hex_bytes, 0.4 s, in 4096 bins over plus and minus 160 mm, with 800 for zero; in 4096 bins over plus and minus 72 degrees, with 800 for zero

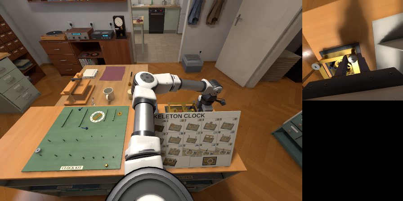R 311 587 453, 0 100 2, 1 2 -100, 31. Base. Camera 663, 0 71 70, 100 0 0

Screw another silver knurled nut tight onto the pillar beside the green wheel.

8007FF8007F67FB2DFB8A800800800
